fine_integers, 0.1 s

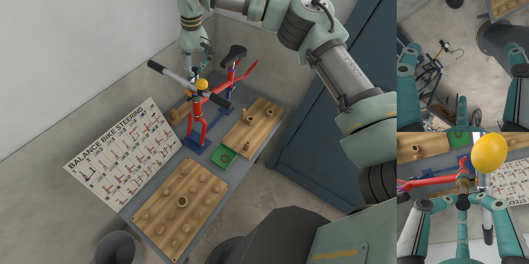R 589 -403 450, 0 0 -100, 72 69 0, 21, tips 0 -18 146, 16 10 146, -16 9 146. L 409 349 594, 0 0 -100, 0 -100 0, 142, tips 0 82 147, 71 -41 147, -71 -41 147. Base. Camera 246 47 897, 34 -45 -82, -82 -57 -3
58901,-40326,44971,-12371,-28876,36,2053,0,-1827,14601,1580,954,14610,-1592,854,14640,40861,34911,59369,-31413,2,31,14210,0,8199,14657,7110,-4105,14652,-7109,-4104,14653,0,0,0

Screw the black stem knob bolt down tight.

58852,-40346,45043,-20368,-23898,44,588,0,-343,13875,-459,-37,13415,358,-307,13437,40859,34929,59363,-31406,1,21,14210,0,8202,14656,7110,-4105,14652,-7111,-4104,14652,-13,-5,-1
